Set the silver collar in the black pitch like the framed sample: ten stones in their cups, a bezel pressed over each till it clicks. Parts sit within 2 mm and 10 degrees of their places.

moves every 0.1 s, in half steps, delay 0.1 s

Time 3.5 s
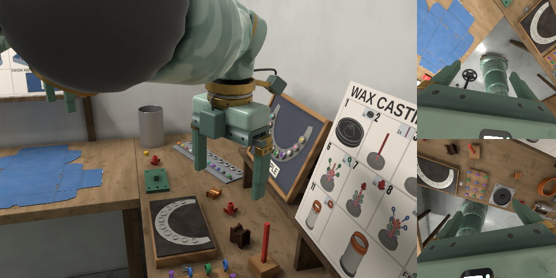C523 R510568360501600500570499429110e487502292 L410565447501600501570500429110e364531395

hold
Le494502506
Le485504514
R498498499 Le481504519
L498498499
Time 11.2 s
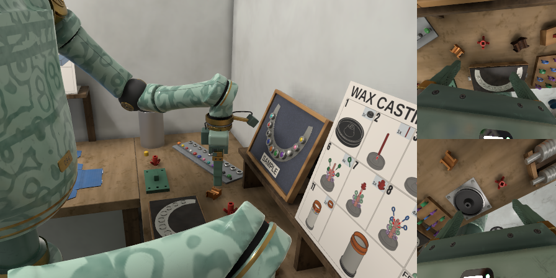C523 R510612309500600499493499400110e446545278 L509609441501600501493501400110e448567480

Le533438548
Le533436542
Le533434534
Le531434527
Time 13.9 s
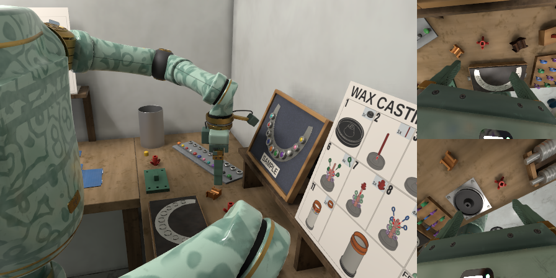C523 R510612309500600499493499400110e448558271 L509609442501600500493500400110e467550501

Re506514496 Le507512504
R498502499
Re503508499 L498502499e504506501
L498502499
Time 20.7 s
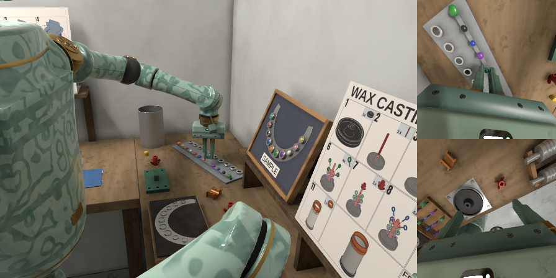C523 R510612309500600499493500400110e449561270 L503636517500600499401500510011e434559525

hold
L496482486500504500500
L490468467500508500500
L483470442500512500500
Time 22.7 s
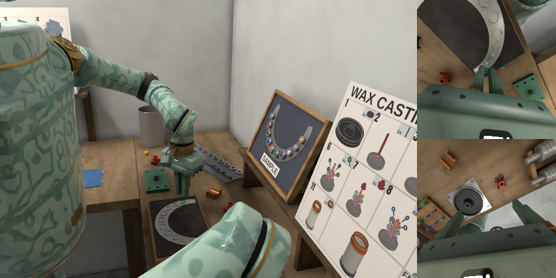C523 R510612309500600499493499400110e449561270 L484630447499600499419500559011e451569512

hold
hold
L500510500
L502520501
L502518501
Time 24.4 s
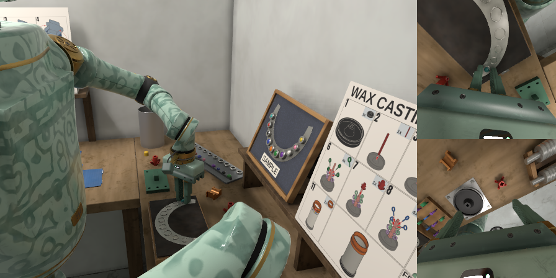C523 R510612309500600499493500400110e449561270 L484635447499600499419500559017e451572511

L498490499
L498482506
L499476529500496500500
L499476556500492500504
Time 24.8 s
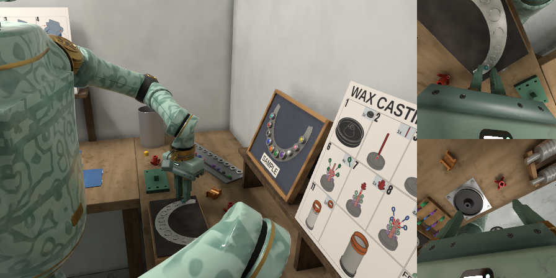C523 R510612309500600500493500400110e449561270 L484632448499600499419500558017e451571512

L497486581500488500500
L497496600500486500500
L497498606500484500500
L497498606502484501500
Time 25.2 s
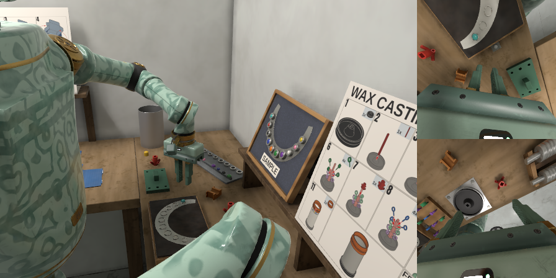C523 R510612309500600500493500400110e449561270 L484630467499600499414500550021e440563521

L497498608502484501500
L497500608500484500500
L497500606501484498500
L497498606501484498500
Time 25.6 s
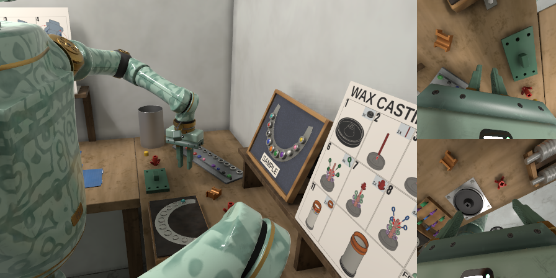C523 R510612309500600500493500400110e449561270 L483630490499600499408500539021e427554529

L497498606500484500500
L497498606500484500500
L497498606502484501500
L497498606502484501500
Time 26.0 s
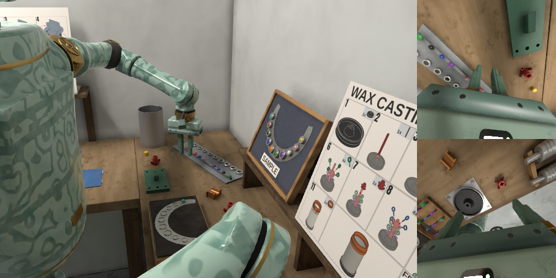C523 R510612309500600500493500400110e449561270 L482630514500600499404500528021e418547532

L495502606500484500500
L496506604501484498500
L498514596503486499500
L498526584502488501500
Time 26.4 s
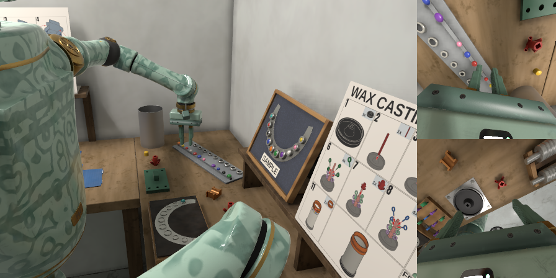C523 R510612309500600500493500400110e449561270 L481631537500600499401500516021e416545532

L499534556502492501500
L499532529
L499518510
hold
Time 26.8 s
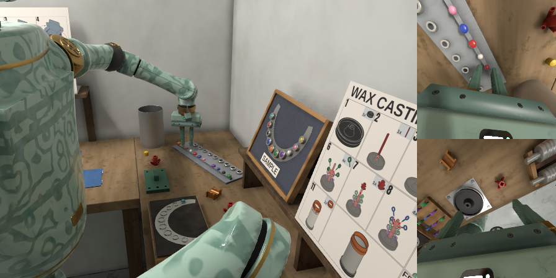C523 R510612309500600499493500400110e449561270 L481638548499600499401500511021e419549531

hold
L501500498500498500500
hold
hold
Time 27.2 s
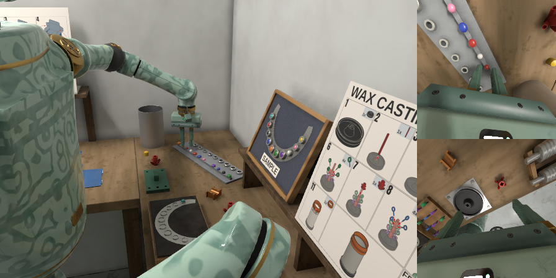C523 R510612309500600499493499400110e449561270 L481638548499600499401500510021e419549531

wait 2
L498506499
L498512499
L500512500
L500510500
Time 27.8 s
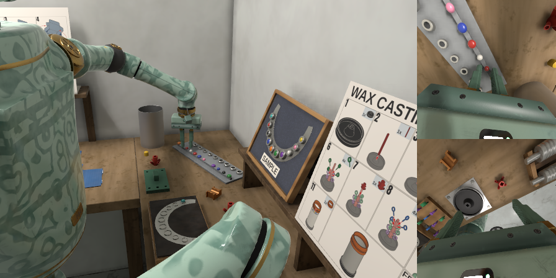C523 R510612309500600499493500400110e449561270 L481640548500600499401500510021e420550531

L498506499
L498502499
hold
L500500500500500500488
hold
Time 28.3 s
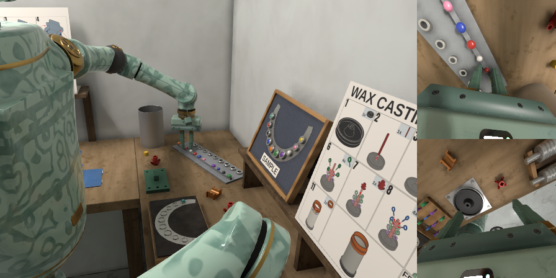C523 R510612309500600499493500400110e449561270 L481641548499600499401500510021e420551531

hold
hold
L500498500
L500494500
L500486500
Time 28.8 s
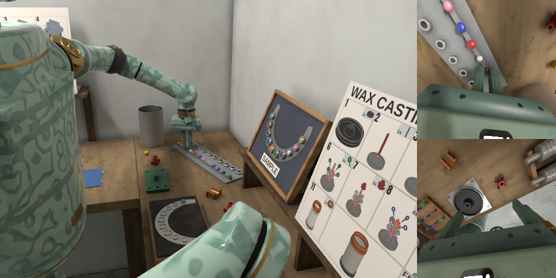C523 R510612309500600499493499400110e449561270 L481641548499600499401499510011e420551531

L498476499
L498472499
L500482500
hold
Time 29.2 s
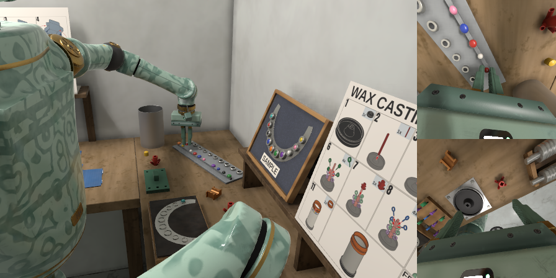C523 R510612309500600499493500400110e449561270 L481636548500600499401500510011e419549531

hold
hold
L497482482500502500500
L498466460500504500500
L497468430500506500500
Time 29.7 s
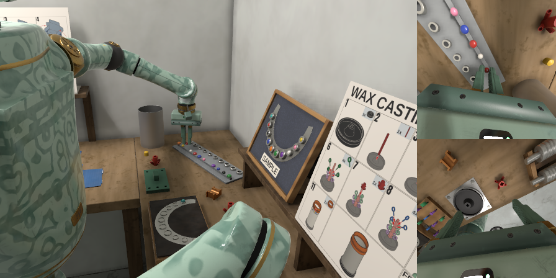C523 R510612309500600499493499400110e449561270 L481634546499600499401499511011e418547532

L497482406500506500500
L497492394500508500500
L496498389498508499500
L496500387498508499500
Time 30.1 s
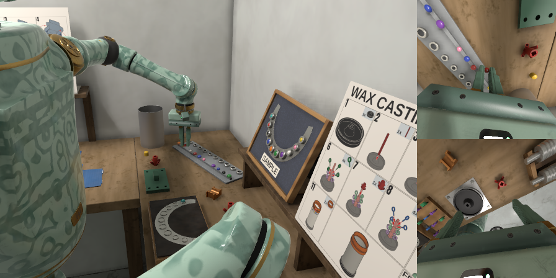C523 R510612309500600499493499400110e449561270 L481630528500600500401500516011e415544532

L496500387497508501500
L496500387499508502500
L496500389500508500500e535528490
L496500389498508499500e542530486
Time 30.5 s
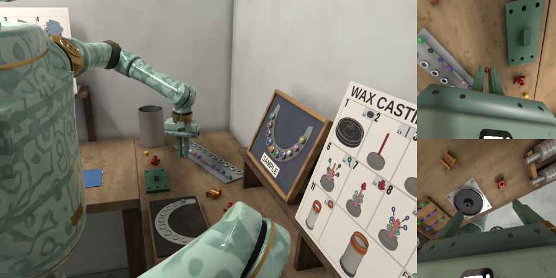C523 R510612309500600499493499400110e449561270 L480630503500600500402500522011e419548531

L498500390498508499500
L496500389499508502500
L496500389499508502500
L496500387498508499500
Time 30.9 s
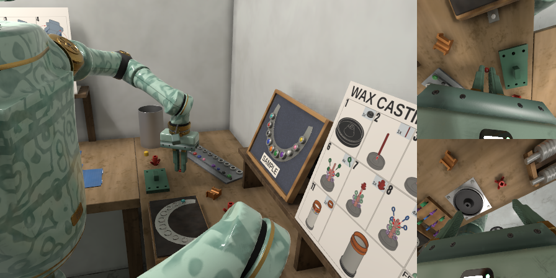C523 R510612309500600499493499400110e449561270 L480630479500600500404500528011e429556528

L496500389498508499500
L496500396500508500500
L497504405500506500500
L498510428500504500500
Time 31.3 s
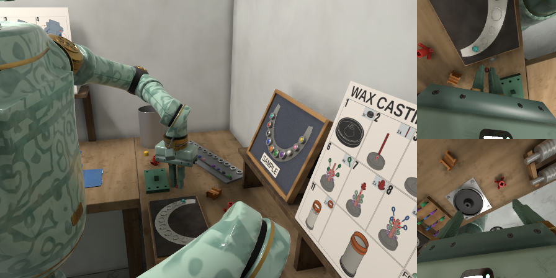C523 R510612309500600499493499400110e449561270 L479630455500600500406500533011e444567518

L498514455500504500500
L498508480
L497502495
L498500499
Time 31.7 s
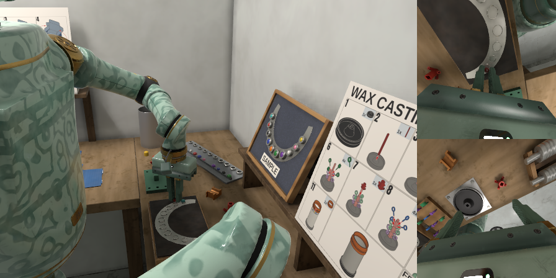C523 R510612309500600499493499400110e449561270 L479632444500600500407500536011e451572510

hold
hold
L500506500
L500510500
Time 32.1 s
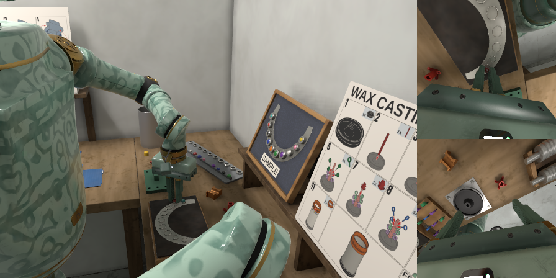C523 R510612309500600500493500400110e449561270 L479632443500600500407500536011e451572510

L498510499
L498508499
L499506502
L499504502
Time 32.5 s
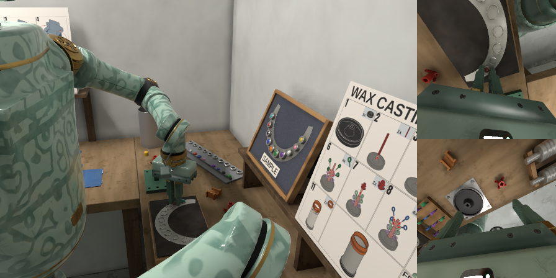C523 R510612309500600499493500400110e449561270 L479635443500600500407500536011e451573510

hold
hold
L498500499499500502506
hold
hold
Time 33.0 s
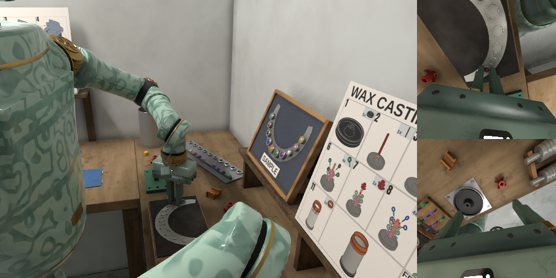C523 R510612309500600499493500400110e449561270 L479635443499600499407499536017e450574510

hold
L500494500
L500486500
L499478515501498498500
L495476541501496498500
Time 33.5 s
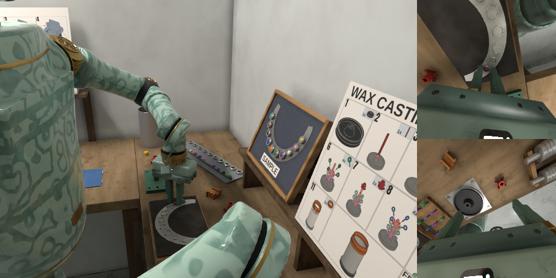C523 R510612309500600499493500400110e449561270 L479634443499600499407499536017e451573510

L495480568500494500504
L499490588499492502500
L506496599500490500500
L516498600500490500500
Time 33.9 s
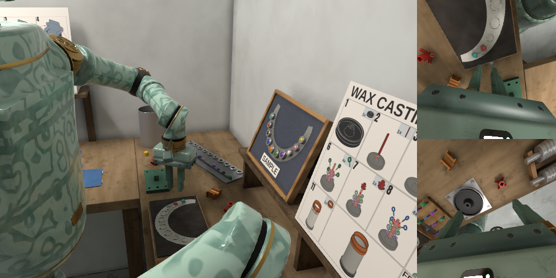C523 R510612309500600500493500400110e449561270 L478630457499600499405500532021e442566519

L530500596500490500500
L542500591500488500500
L555498585500488500500
L568498575500488500500
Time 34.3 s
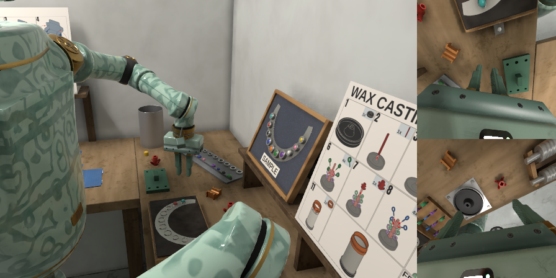C523 R510612309500600500493500400110e449561270 L484630478499600499403500524021e432558526

L578502563501490498500
L583508554503490499500
L585514544503490499500
L580524532501492498500
